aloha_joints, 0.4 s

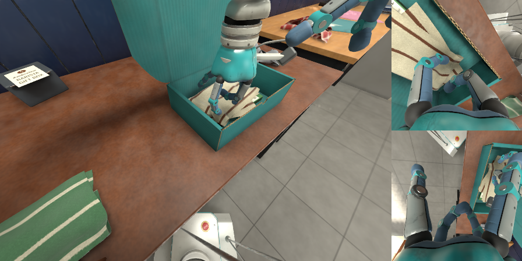R joints 67 57 -55 139 90 -100 96, 296 -192 232, 1 -1 -100, 100 -4 1, 93, tips 0 -77 122, 96 0 109, 0 30 123, 16 0 92. L joints 80 6 -84 72 -96 75 -59, 392 -75 78, -6 -4 -100, -77 -64 7, 64, tips 0 -19 91, 28 0 123, 0 -97 107, -28 0 123. Torso joints 500. Base. Head 0 52. Camera 151 0 287, 61 0 -79, 0 -100 0
[1.404, 0.106, -1.470, 1.258, -1.669, 1.315, -1.028, 0.51, 0.000, -0.019, 0.091, 0.028, 0.000, 0.123, 0.000, -0.097, 0.107, -0.028, 0.000, 0.123, 1.167, 0.988, -0.953, 2.419, 1.578, -1.741, 1.675, 0.74, 0.000, -0.077, 0.122, 0.096, 0.000, 0.109, 0.000, 0.030, 0.123, 0.016, 0.000, 0.092, 0.500, 0.000, 0.000, 0.000, 0.001, 0.908]

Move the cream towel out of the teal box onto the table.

[1.387, 0.092, -1.481, 1.234, -1.678, 1.299, -1.023, 0.51, 0.000, -0.019, 0.092, 0.028, 0.000, 0.123, 0.000, -0.098, 0.107, -0.028, 0.000, 0.123, 1.167, 0.987, -0.953, 2.418, 1.578, -1.742, 1.675, 0.73, 0.000, -0.077, 0.122, 0.097, 0.000, 0.108, 0.000, 0.029, 0.124, 0.016, 0.000, 0.092, 0.500, 0.000, 0.000, 0.000, 0.001, 0.908]
